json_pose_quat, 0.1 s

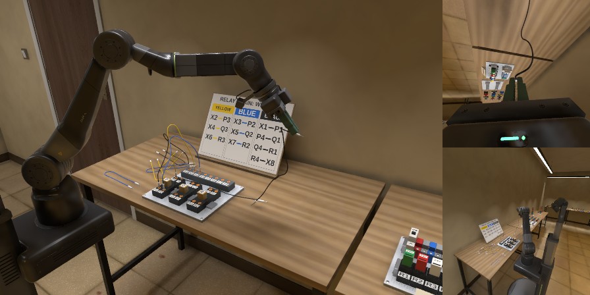R 464 -639 337, 27 -49 -83, 92 38 7, 5. Base. Camera -372 -1022 677, 73 56 -39, 59 -80 -5
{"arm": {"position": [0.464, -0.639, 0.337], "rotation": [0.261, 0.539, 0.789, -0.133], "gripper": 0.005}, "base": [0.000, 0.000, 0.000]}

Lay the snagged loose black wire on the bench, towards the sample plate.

{"arm": {"position": [0.465, -0.644, 0.344], "rotation": [0.257, 0.499, 0.813, -0.156], "gripper": 0.000}}
